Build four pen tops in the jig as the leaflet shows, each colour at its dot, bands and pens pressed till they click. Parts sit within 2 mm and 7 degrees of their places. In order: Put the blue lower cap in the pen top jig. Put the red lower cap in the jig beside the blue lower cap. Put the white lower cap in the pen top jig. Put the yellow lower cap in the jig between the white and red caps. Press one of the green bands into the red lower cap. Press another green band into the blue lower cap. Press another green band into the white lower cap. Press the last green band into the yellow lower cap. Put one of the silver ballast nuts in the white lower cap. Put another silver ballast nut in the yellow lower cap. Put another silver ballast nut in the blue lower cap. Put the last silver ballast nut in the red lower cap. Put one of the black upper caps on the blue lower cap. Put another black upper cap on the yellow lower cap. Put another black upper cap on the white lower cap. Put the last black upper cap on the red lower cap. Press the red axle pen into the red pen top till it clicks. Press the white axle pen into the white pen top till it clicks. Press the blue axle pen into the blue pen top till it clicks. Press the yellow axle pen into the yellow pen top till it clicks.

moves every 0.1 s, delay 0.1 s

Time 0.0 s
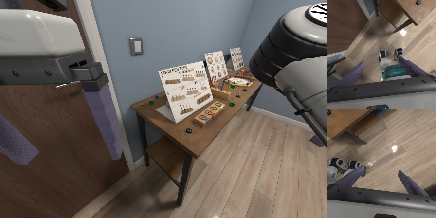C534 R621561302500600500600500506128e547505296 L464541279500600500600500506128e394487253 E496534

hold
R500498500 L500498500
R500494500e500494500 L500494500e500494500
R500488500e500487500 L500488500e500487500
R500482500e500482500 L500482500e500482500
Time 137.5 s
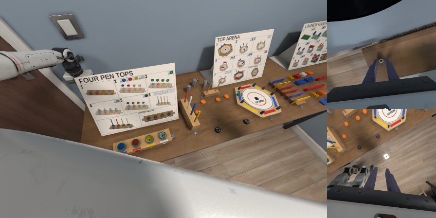C556 R615567277500600500594500465030e635529211 L389637370500600500599500513030e389540300 E513556

hold
hold
L500505501500502500500
L499510501500503500500
L500508500
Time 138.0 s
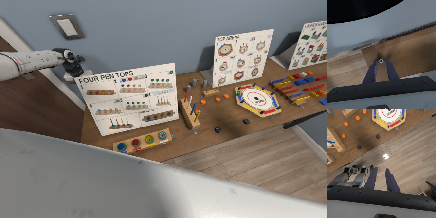C556 R615567277500600500594500465030e635529211 L389638370500600500599500511030e389541301 E513556

L500504500
hold
hold
L500499500500501500470
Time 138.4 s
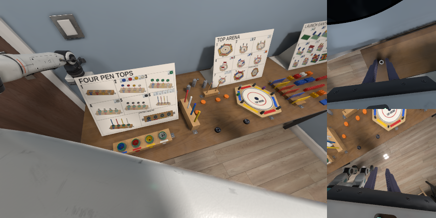C556 R615567277500600500594500465030e635529211 L389640370500600500599500511030e390542301 E513556

hold
L500500500
hold
hold
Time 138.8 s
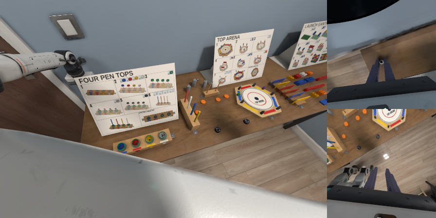C556 R615567277500600500594500465030e635529211 L389640370500600500600500510016e390542301 E513556

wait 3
L500492500
L500481499
L500466495
Re500501500 L502455489500501500500e481475483
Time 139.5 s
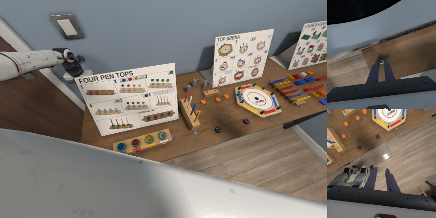C556 R615567277500600500593500465030e635529211 L389636370500600500600500510016e388540300 E513556

L504451481500502500500
L506454472499502500500
L508460464499503500500
L509465459499503500500
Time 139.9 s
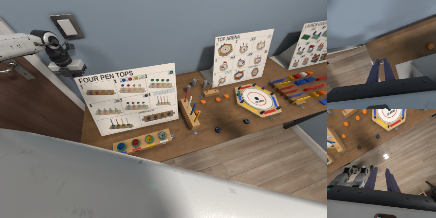C556 R615567277500600500593500465030e635529211 L391614360499600501600500507016e375530285 E513556

L511471455499503500500
L513476452498503499500
L516480451498503499500
L518483451498503500500
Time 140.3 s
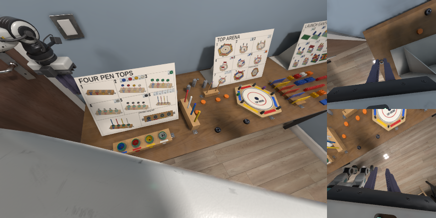C556 R615567277500600500593500465030e635529211 L395602343499600501600501503016e368531272 E513556

L523486451499504500500
L528489453499504499500
L536492460498503499500
L543495468498503499500
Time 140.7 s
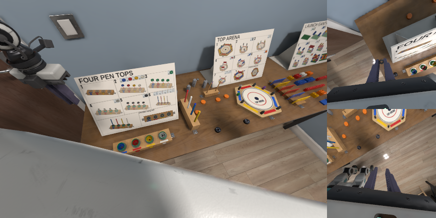C556 R615567277500600500593500465030e635529212 L405596322499600502600501497016e364536259 E513556

L549499475498504500500
L553502480499505499500
L554503484499505499500
L554504485499504499500e518479543
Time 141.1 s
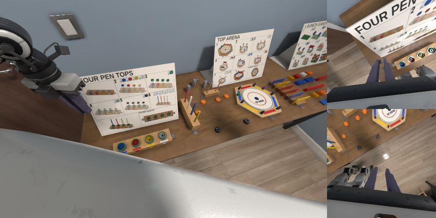C556 R615567277500600500593500465030e635529211 L425595311499600501600501492016e366533265 E513556

L555505486499504499500e525475548
L555505487499505499500e531477550
L554508486499505499500e538481550
L554511486499505499500e544484549
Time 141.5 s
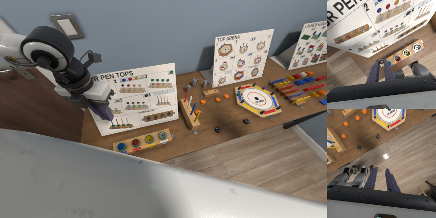C556 R615567277500600500593500465030e635529211 L448597305499600501599501485016e377524286 E513556

L553516486500504499500e552490547
L551521487500504498500e554499541
L546529488499504498500e551507534
Re499498498 L539537490
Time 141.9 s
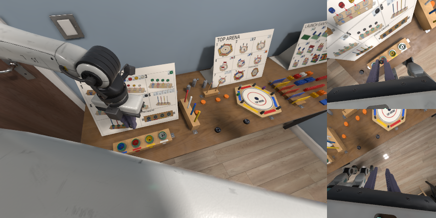C556 R615567277500600500593500465030e635529211 L471603299498600501598502479016e399519307 E513556

L527540493500502499500
L515539496
L507529498
L502517499
